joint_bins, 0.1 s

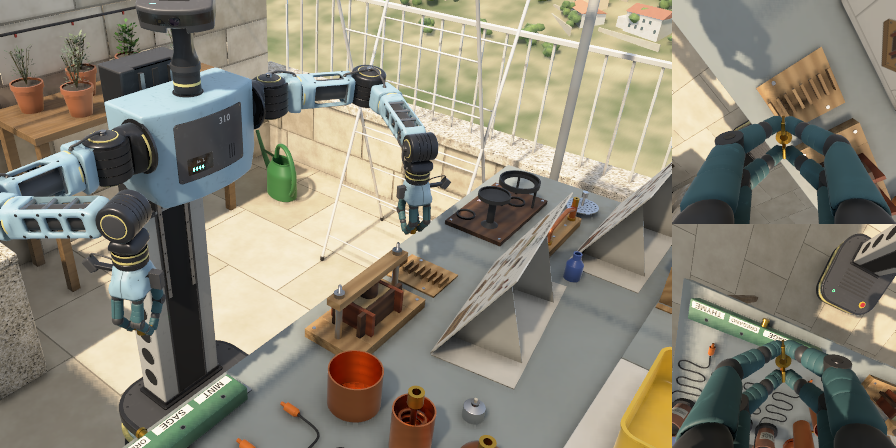R joints 90 92 -80 118 -85 100 93, 371 -401 241, 0 0 -100, -41 91 0, 0, tips 18 -7 130, 19 6 130, -19 6 130, -19 -7 130. L joints 89 69 -97 103 -93 82 3, 464 338 134, 0 1 -100, 85 -52 0, 0, tips 18 6 130, 19 -7 131, -19 -6 131, -19 7 131. Torso joints 676. Base. Camera 1180 -890 1008, -52 67 -53, 78 63 3

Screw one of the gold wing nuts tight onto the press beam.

128 128 128 128 128 128 128 0 128 128 128 128 128 128 128 128 128 128 128 128 136 114 127 124 134 133 119 0 128 128 128 128 128 128 128 128 128 128 128 128 127 128 128 128
